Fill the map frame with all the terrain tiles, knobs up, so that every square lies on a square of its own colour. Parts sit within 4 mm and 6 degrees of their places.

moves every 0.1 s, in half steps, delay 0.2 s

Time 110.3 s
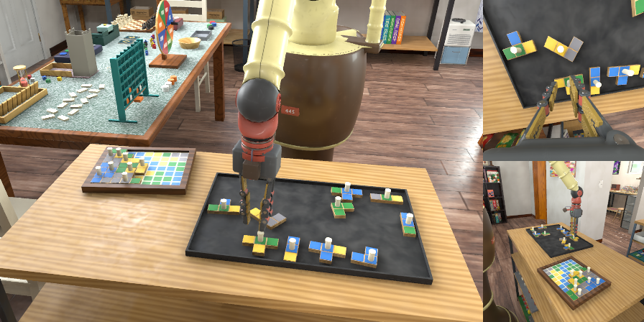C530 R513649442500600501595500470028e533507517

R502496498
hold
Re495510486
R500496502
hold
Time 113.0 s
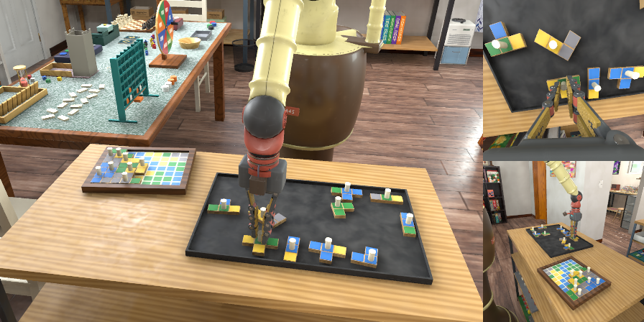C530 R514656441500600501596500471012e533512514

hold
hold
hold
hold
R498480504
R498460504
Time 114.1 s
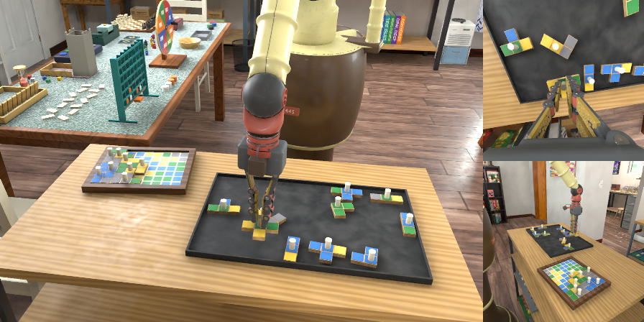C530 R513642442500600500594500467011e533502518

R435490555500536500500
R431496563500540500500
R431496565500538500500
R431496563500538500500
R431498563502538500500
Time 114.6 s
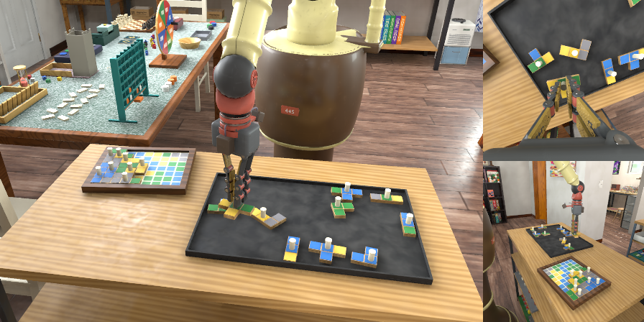C530 R497640455501600500579500439011e524496526

R431498563502538500500
R429496563502540500500
R429496565500540500500
R429496565500538502500
R431496563502538502500
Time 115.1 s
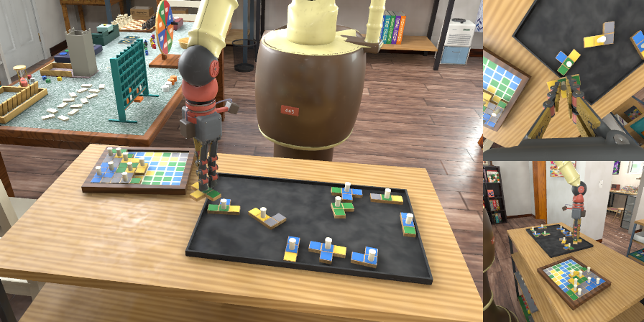C530 R478640471501600500553499415011e513493534

R431496563502538500500
R431496563500538500500
R431498563500538502500
R431498563502540502500
R433502563502540500500
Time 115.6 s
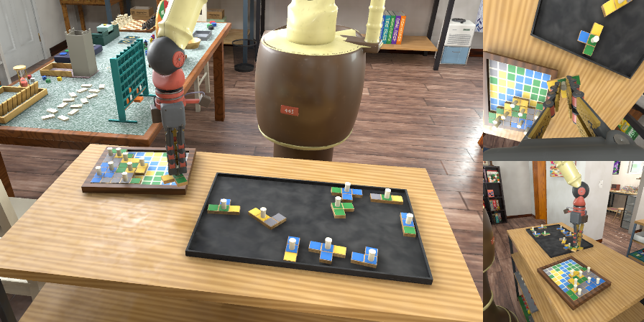C530 R459640488501600500520500402011e502491543

R435508559500538500500
R439512555500536500500
R450510546502530502500
R463506533502522502500
R480504521500514502500
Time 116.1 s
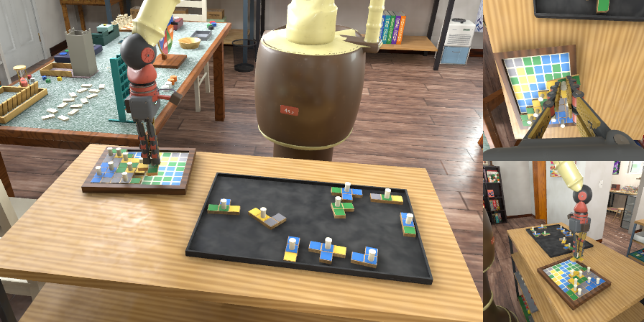C530 R443643501502600500488500401011e493493549

R491500511
R498498506
hold
hold
hold
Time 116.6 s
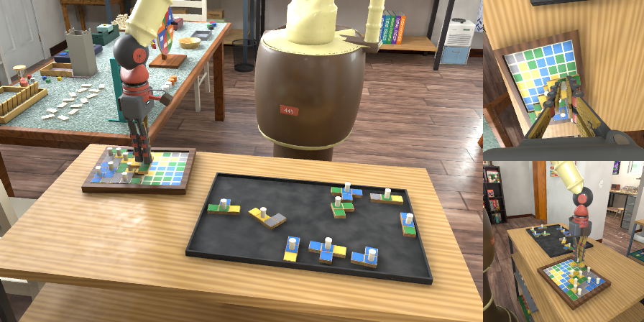C530 R438644505501600500480500402011e490495552

hold
hold
R506496498
R508496499
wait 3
R502514502500502500500
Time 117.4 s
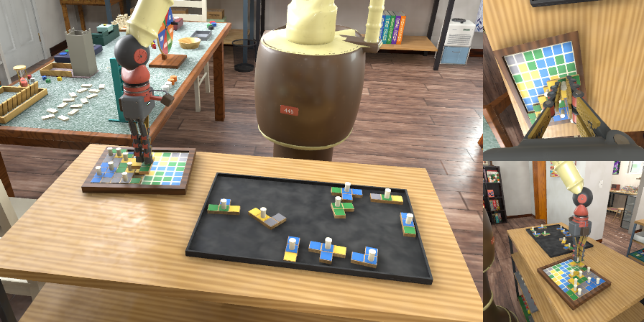C530 R439644505501600500480500402011e490495552

R502530502
R502536502
R502528500
R502520500
R500512500
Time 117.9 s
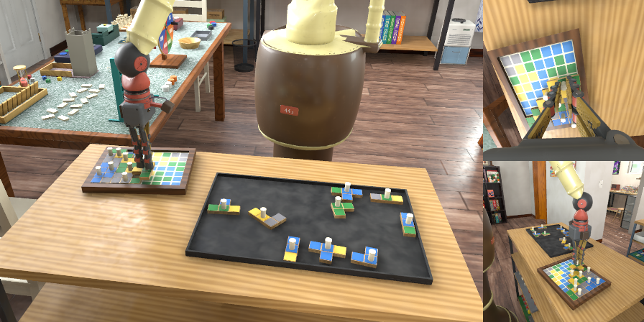C530 R439651505501600501479501402011e488500550

R502506502
R502504502
hold
hold
hold
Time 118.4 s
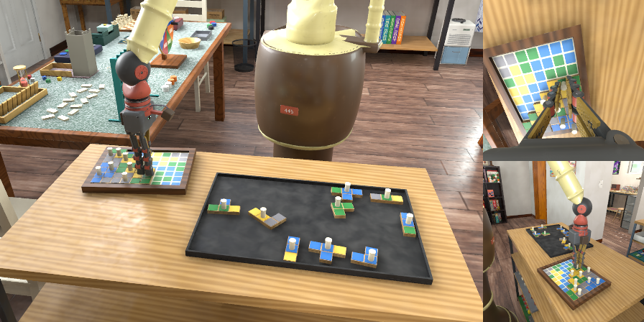C530 R438654505501600500479500402011e487502550

hold
R504498500500500500513
hold
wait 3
R502496502
R502490502
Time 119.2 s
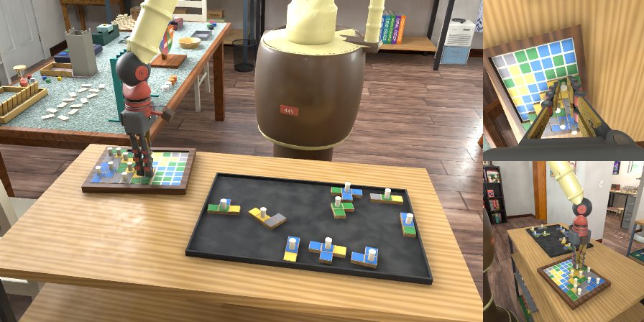C530 R439654505501600500479501402020e487502549

R502480502
R506466498
R512456495
R529456484500496500504
R553468470500492500500
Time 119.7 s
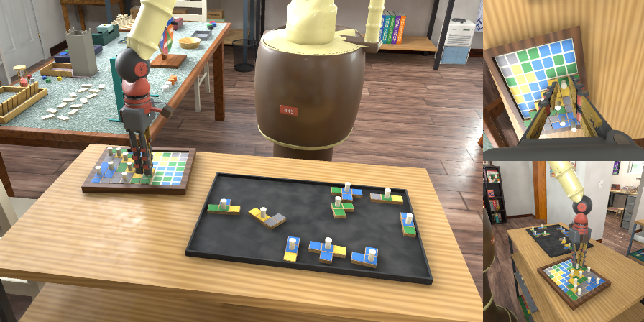C530 R439651505501600500479500402024e488500550

R576482456502490500500
R588490447502490500500
R593496443500490500500
R593496443498490500500
R593496445498490498500
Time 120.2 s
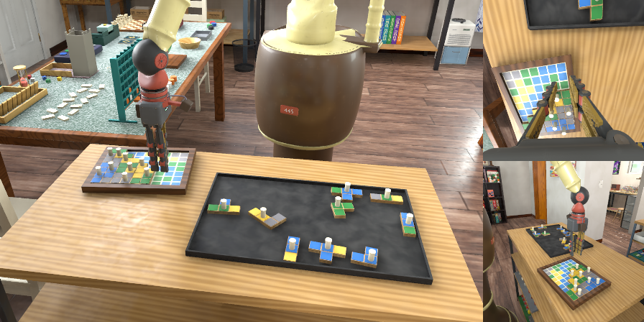C530 R456644494500600501486501401028e501493544

R593496445500490498500
R593496443500490498500
R593498443498488500500
R593496443498488500500
R593496445498490498500
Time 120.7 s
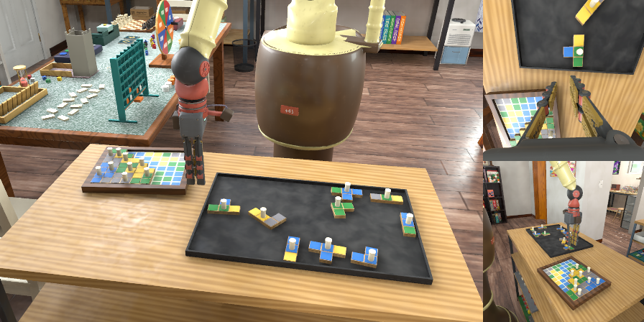C530 R480644479500600501496501400028e515492535

R591496445498490498500
R591498445500490498500
R591496445500490500500
R591496445498490500500
R591496445498488498500
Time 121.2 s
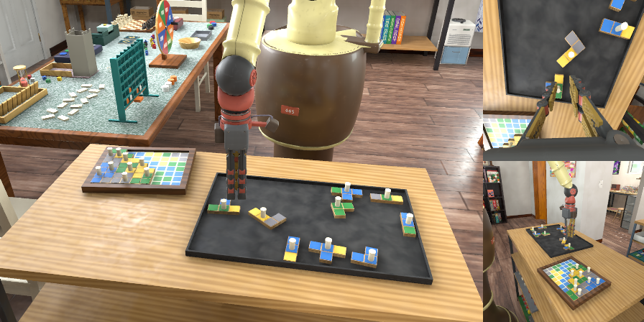C530 R505645463500600501506501400028e530494526

R591496445498488498500
R590498447498490498500
R589502445498490498500
R587506447500490500500
R584512449500490500500
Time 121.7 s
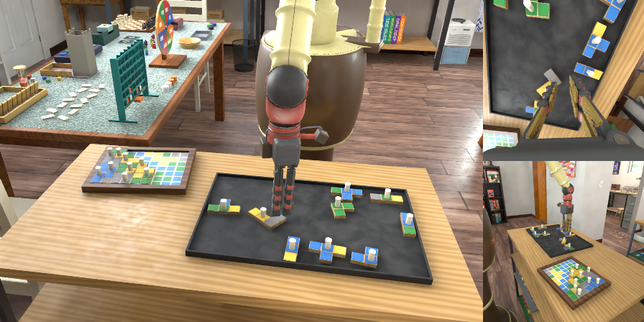C530 R530645448500600501516501401028e544499519

R576516456498490498500
R559514467498492498500
R538508479498494498500
R521502490
R510498497
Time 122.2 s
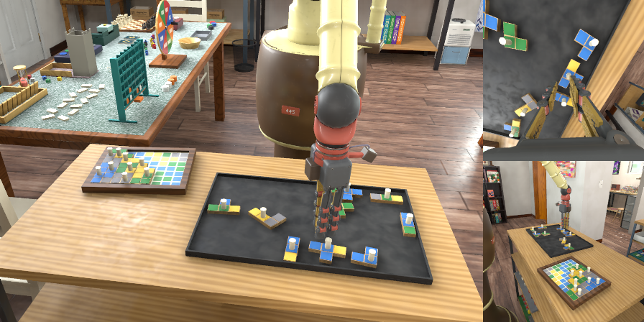C530 R550649436500600502524502403028e554508513

R502496498
hold
Re501506488
hold
hold
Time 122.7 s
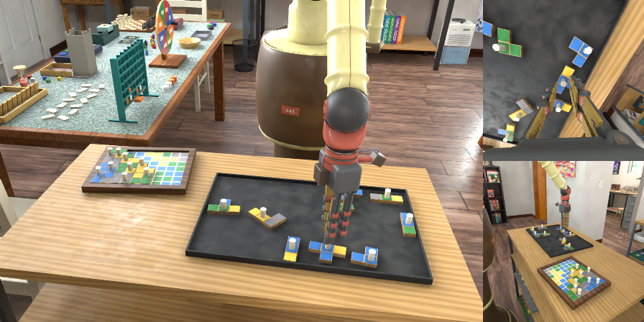C530 R552650434501600501525501403028e555508512

hold
hold
hold
R496496506
hold
hold
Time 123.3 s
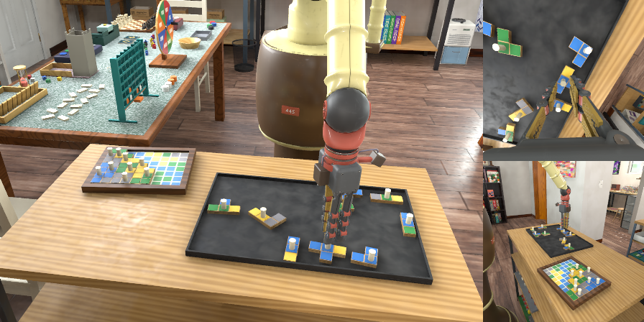C530 R551650435501600501525501403028e554508512

hold
R500510504
R500524504
R500530504
R500520502
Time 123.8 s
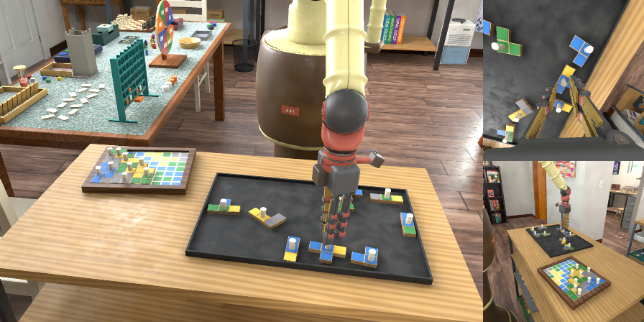C530 R551653435501600501525501403028e554510511

R500510504
hold
hold
R498494502498502500472
hold
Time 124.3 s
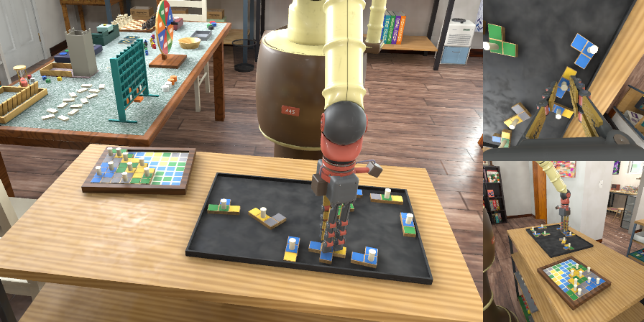C530 R551656435501600501525501403028e554512511

R500496502500500500500
hold
R500496504
hold
hold
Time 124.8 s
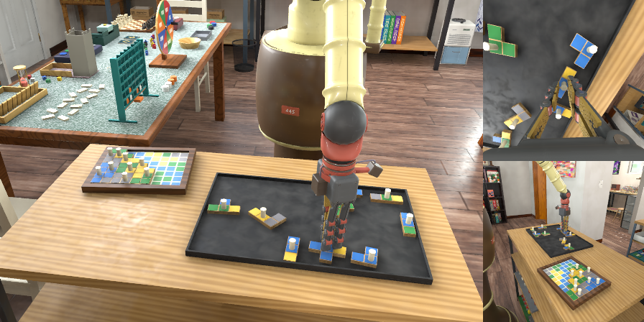C530 R551656435501600501524500403013e554512511

hold
hold
hold
R500480502
R500460502
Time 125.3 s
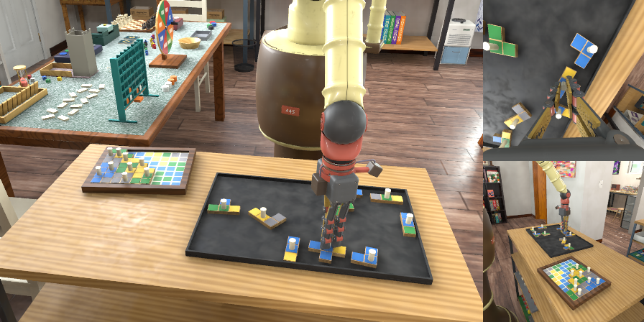C530 R551656435501600501524500403011e554512511

R498438504
R495432510
R480438519500498500500
R463458533
R440478551502496500500
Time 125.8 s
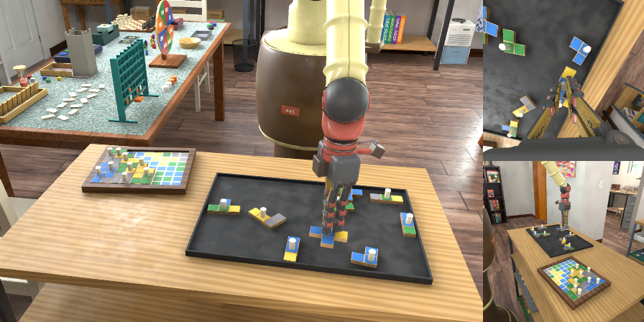C530 R550643436500600500525500403011e554501515

R423490566502494500500
R416496572500494500500
R416496574500496500500
R416496574502496500500
R416496574502494502500
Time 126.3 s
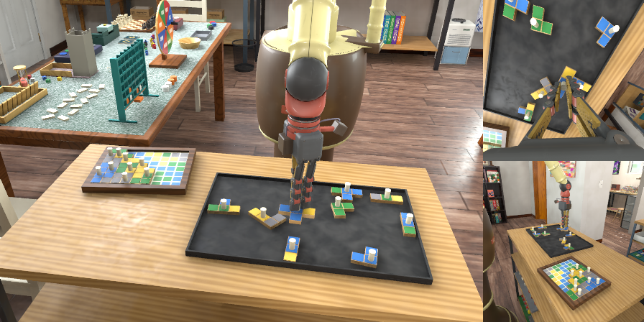C530 R530640452501600500529499404011e543492523

R414496571500494502500
R414496573500496500500
R414496573502496500500
R416496574502494502500
R416498572502494502500
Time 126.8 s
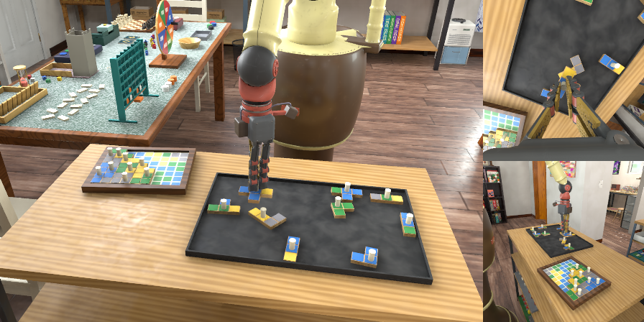C530 R510640469501600500533499406011e532487530

R416498574500496500500
R414496573500496500500
R414496573500494502500
R416498574502494502500
R418498574502496500500
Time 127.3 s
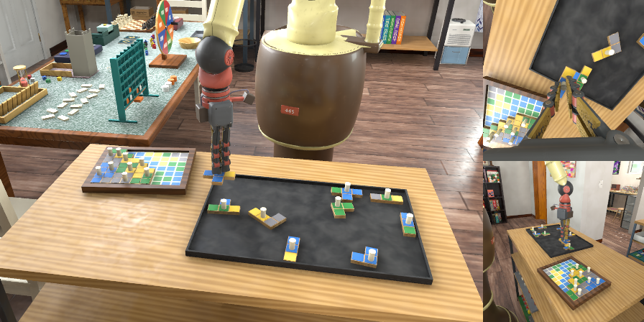C530 R485640490501600499538499407011e515484542

R416496572502496500500
R416496572502494502500
R416496572500494502500
R416496572500496502500
R416498572502496502500
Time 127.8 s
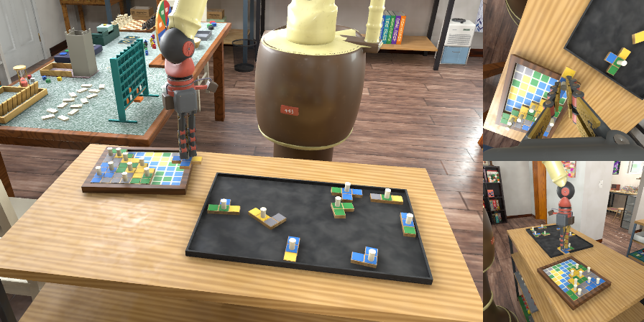C530 R462640509502600500542499409011e502484553

R418502572502494502500
R420508568
R425512564500496502500
R442512554502496500500
R457508539502496502500
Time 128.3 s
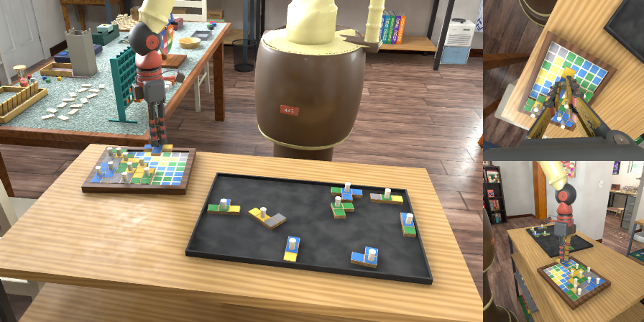C530 R440642527502600500546499411011e489487564

R476504524
R487500513
Re483506493
R502498502500500500500
R502496500
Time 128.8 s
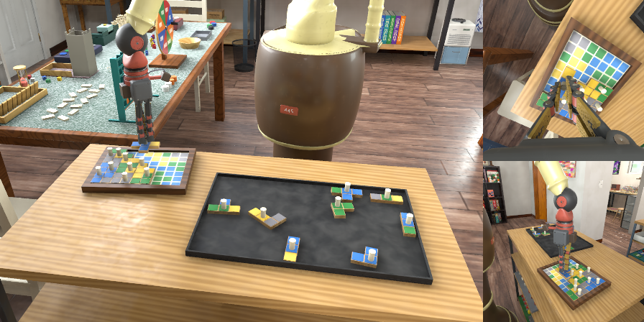C530 R433644533501600500548500412011e485489566

hold
hold
hold
R504496500
R506498498
hold
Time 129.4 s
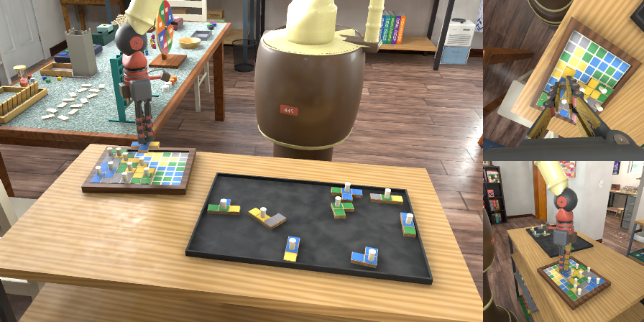C530 R433644533501600500548500412011e484489566

hold
R504494500
hold
R502502500500502500500
R502518502500506500500
